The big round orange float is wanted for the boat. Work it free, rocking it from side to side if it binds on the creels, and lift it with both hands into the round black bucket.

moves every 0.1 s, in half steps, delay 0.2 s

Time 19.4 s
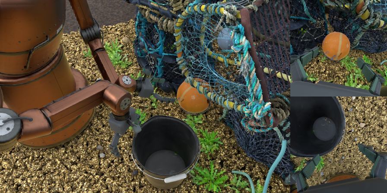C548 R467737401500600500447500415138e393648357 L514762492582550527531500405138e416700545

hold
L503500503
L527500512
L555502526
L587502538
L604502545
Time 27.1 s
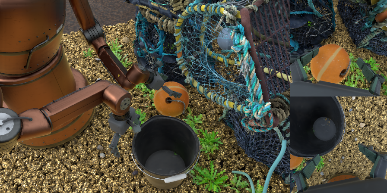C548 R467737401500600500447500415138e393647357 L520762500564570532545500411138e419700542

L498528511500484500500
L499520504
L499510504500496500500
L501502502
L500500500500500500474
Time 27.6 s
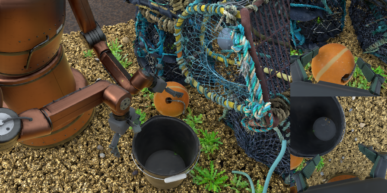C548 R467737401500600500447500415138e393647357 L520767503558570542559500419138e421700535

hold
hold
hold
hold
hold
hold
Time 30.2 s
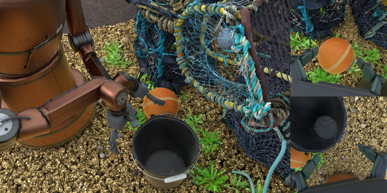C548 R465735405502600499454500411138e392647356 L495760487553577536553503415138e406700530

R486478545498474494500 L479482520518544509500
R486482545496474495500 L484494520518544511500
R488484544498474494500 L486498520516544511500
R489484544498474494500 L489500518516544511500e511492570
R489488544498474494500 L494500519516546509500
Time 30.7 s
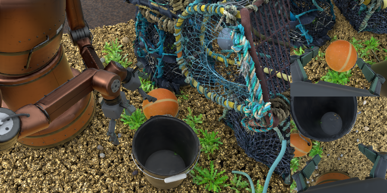C548 R462730414507600498471500404138e392647356 L491753490558577528523517404138e403700543

R490490546498474494500 L496500518516546509500
R492494545498474494500 L498502520516546511500
R495496542498474494500 L500500519516544511500
R497500541498474494500e518500511 L502500518516544511500
R498500543498474494500 L504500518516544511500
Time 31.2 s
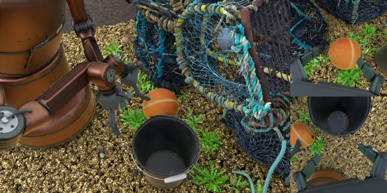C548 R460728423511599498490499401138e395647357 L490753494559579517489529405138e406698557

R500504542498474494500 L506500517516544511500
R501504542498474494500 L506500517516544509500
R503508539498474494500 L508500518516544509500e548474562
R503510541498474494500 L508500518516544511500
R505514539498474494500 L510500518516546511500
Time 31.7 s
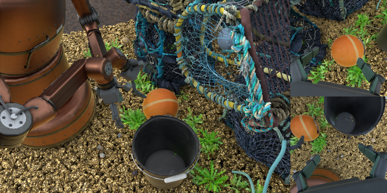C548 R460728432515599499509498400138e398648360 L490753498557582508457538418138e412695569

R507516540498476494500 L510500516516546511500
R509518539498476494500 L512500517515546512500
R509522539498474494500 L512498517515544512500
R512524540498474494500 L515498518516544511500
R513526538498474494500 L514498516516544509500
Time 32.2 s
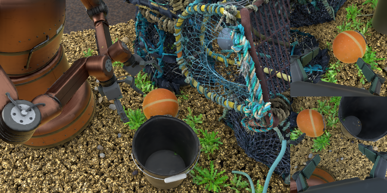C548 R462732441520598501529495404138e403650366 L493754502551586499428542444138e426687583

R515528539497474492500 L517500518516544509500
R515530537497474492500e521508525 L518500517516544511500
R517532539497474492500 L521500518516544511500
R518534536498474494500 L522500516516544511500
R521538537500474494500 L522500516516546511500e573444524
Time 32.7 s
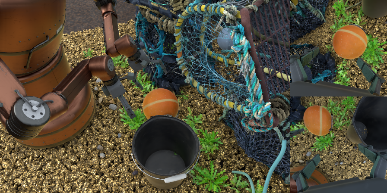C548 R464738448523597503545492411138e406653370 L496754505544589494413541473138e436680590

R522540535498474494500 L525500517516546511500e574442519
R523544537498474494500 L527498516516544511500e575440515
R525544536498474494500 L527500518516544511500e569444510
R527548535500474494500 L529498516515544512500
R527548535500476494500 L531498517515544512500
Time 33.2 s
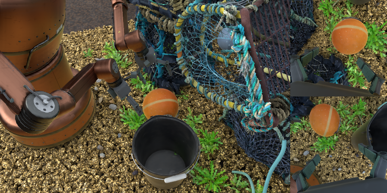C548 R469746456526596506561488421138e411655377 L501754508535593493407535508138e451669594

R525548532498478494500 L533498516516544511500
R525544530498480494500 L535498516516544511500
R523540524498482494500 L533498516516542509500
R522536520500484494500 L532498514513538508500
R519530519501486496500 L525498511511532509500
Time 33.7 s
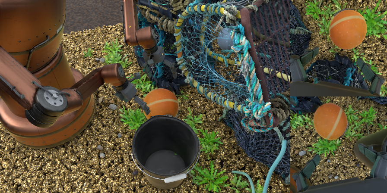C548 R475756463528595509573485433138e414659385 L508754512525597494412525541138e465658594

R515524514499488496500 L524498509508526506500
R508516510499492498500 L515498506506516504500
hold
R501502502
hold
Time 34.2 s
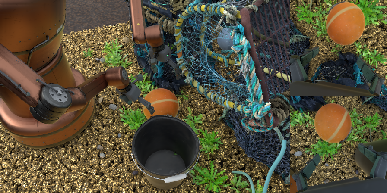C548 R478762466530595511578483440138e415661390 L513754514519598496422518560138e472651592

hold
hold
R507528502498500501496 L503530495500500500496
R516560505497500503500e506520544 L506564494
R525592511e508534573 L509598489
R533604516497502503500e506540593 L510612486
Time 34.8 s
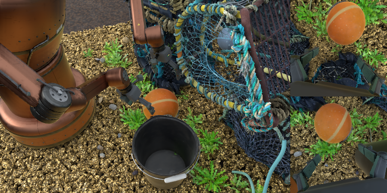C548 R479766467529595511578483440134e416663393 L513758513519598496422517560134e472654590

R536598519 L508606480500500500500
R535588522496500501500 L504598480
R530568519 L502578482
R525550517 L499558485
R521528518 L496534482
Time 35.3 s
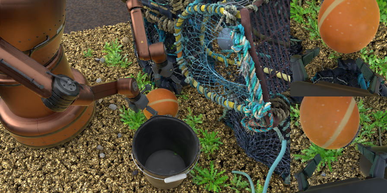C548 R485785470527596509578484440134e416669410 L515778510518598497422516560134e470665582

R520510521 L489518479
R519498525 L481506475
R517496524 L482504477
R514496523 L484502478
L484502478
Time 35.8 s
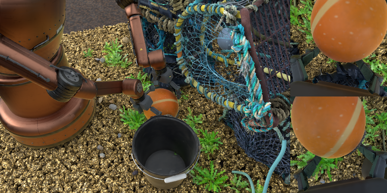C548 R489790473527596508579483441135e416672423 L514784507519598498422516560135e468671576

R511494521503502497500
hold
hold
hold
R509488520 L483498476
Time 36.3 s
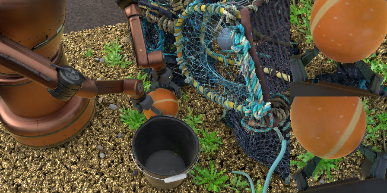C548 R490790473526596508579484441137e416672425 L514784507520598499422516560135e468671575

R509484520 L482492477
R506476519 L479486475
R506468519 L480476477
R504458518 L477468476
R504452518e517478469 L476462474
R501444515 L474456473
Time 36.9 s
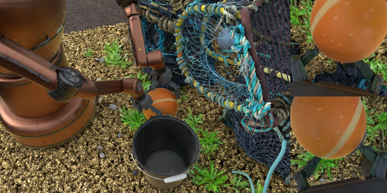C548 R489788473526596508579483441137e417671422 L513782507520598499422517560135e468671576

R500438513504502499500 L473448471
R498434511 L470444468
R499428509 L472438467496498506500
R498424507504500499500 L469434464
R499420504 L470430462
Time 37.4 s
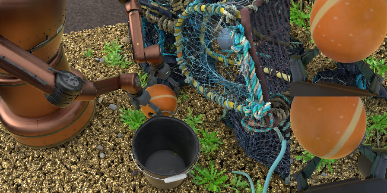C548 R487779471526596507579483441137e419667412 L511773505520598499422517560135e469667579

R496416501504500501500 L469426460496498506500
R496412499e518454447 L468422456
R496406495504500501500 L469418453494498508500
R496402493504500501500 L469414451
R496398489505500503500 L468410448494498508500
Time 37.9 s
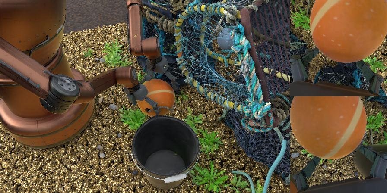C548 R484765468524597508580485442137e421660400 L508759501519598500421515560135e472663582

R496394487 L467404446496498508500
R496388482505500503500e511432446 L467398439496496508500
R495384479503500503500e511424444 L466394436496496508500
R497380473503498503500e509418444 L467392433494496508500
R499382471504498505500e502420444 L467394429495496510500
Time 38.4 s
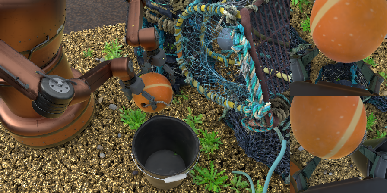C548 R480746460521597508581487442137e422648386 L504741494516599501420512559135e477658580

R500384464506498504500e499420446 L472396423495496510500
R505388458506498504500e495418447 L476398417495496510500
R513394451504498505500 L482404409495496510500
R517400446504498505500 L489412405495496510500
R526412439504498505500 L497424398495496510500
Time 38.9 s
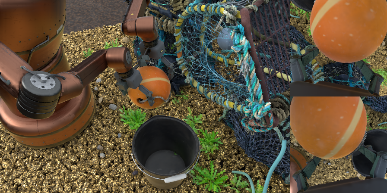C548 R478725449516598509583492444137e421632373 L501720483511599502418508557135e484655572

R533426434504498505500 L502436394495496510500e545482401
R540442436504498505500 L510452393495494510500e546470404
R544456437504498505500 L515464396495494510500e540472406
R547468440504498505500 L518478397495496510500
R548478442503498503500 L519486399494496508500
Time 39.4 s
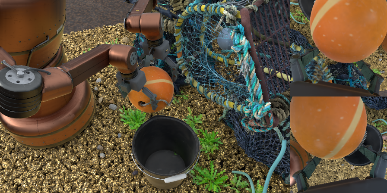C548 R482712431510599510584497446137e417618363 L504708466506600504416503555135e493652554

R546484442503498503500 L519490399494496508500
R543486441501498502500 L514492398494496506500
R541488440501500502500 L514494396494496506500
R537492441501500502500 L510498398494496506500
R533496442503500501500e503494503 L508500398
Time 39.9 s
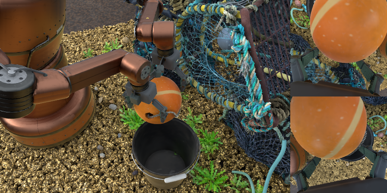C548 R489710414504599511586502448137e415614361 L511707449501600505415498553136e497650536

R532498445 L505502401493496504500
R528498446502500499500 L501502403493496504500
R525500449502500499500 L498502406
R521502455502500499500 L495502411495496504500
R519502462502500499500 L493502418
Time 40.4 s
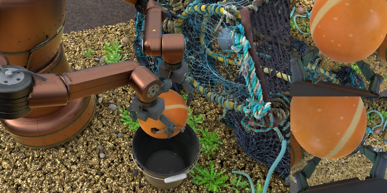C548 R494712397501599511586505449137e414614360 L515710433497600505414495552136e496649519

R518500471 L492500427
R516500480 L491500436494498502500
R513500489 L489498442
R513498496502502499500 L489496449494498502500
R512494504
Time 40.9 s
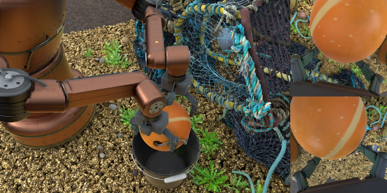C548 R495714385499599511586506450137e413616359 L516712422496600505414494551136e494647505

hold
hold
hold
R510506524 L487506479
R511524526 L485524482
R510548528501502497500e515526520 L485548482
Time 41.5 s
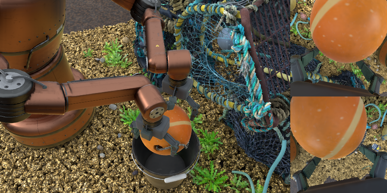C548 R495715382499599511586506450137e413617360 L516713418496600505414494551136e492647501

R508562529e517534524 L484562484
R508570531e518540528 L484570484492498503500
R508574531 L485574486
R510576530 L484574484
R508576531501500497500 L484576484
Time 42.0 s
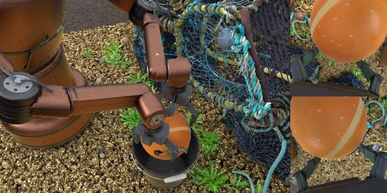C548 R495726383499599511586506450137e415623362 L516724419496600505414494551136e490651500

R510574530 L484574484
R508574531 L484574484
R508574531 L484570484
R508568529e515544544 L484564484
R510554528e515534539 L485552482
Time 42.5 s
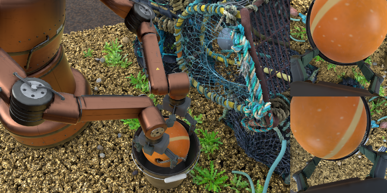C548 R495743384499599510586506450137e417634369 L516742420495600504414494551136e485657498

R509540527 L485538482
R511520526 L487518479
R510506524
hold
L486490477
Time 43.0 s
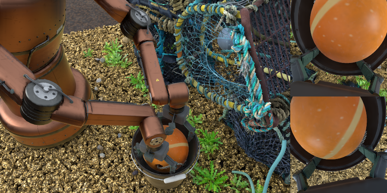C548 R494756385499599510586506450137e419642376 L515754421495600504414494551136e480661495

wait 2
R504492513 L494490487
R499492504 L499488496
R499494503 L499488498
R501490502 L499486498
R503472501500500500503 L500470494498498501504
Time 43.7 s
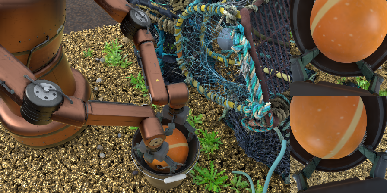C548 R494756385499599511586506450137e418642376 L515755421495600503414494551136e481661496

R503448497 L501450496
R504414492 L502416493e532474521
R504386494 L503388491
R501370489e485414442 L505370496
R496366482e481412443 L509364501
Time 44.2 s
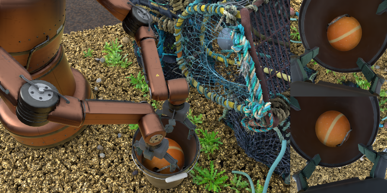C548 R495749385500599511586506450137e417638371 L515747420495600502414495551138e483659499

R494370477e479416450 L511368507
R492380475e477426457 L511378509
R493400479e481440468 L511398509
R494422481e483454476 L509420508
R497450491e489472487 L506450504
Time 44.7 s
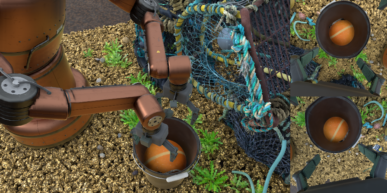C548 R494722382500599511586505450137e413621360 L517720420495600501414495550138e492651504

Re496486495 L503474503
hold
hold
hold
hold
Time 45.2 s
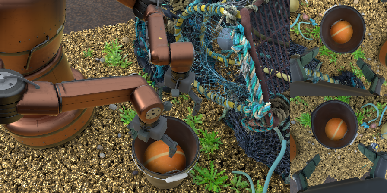C548 R494712380500599511586506450137e411615357 L518710421495600502414495551138e495646506

hold
hold
hold
hold
hold
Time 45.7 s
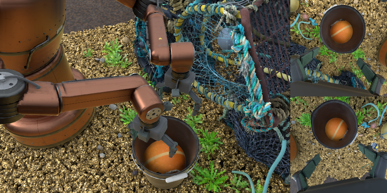C548 R494712380500599511586506450137e411615357 L518710421495600502414494550138e495646506

hold
hold
hold
hold
hold
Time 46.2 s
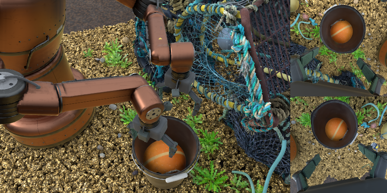C548 R494712380500599511586506450137e411615357 L518710421495600502414494550138e495646506

done
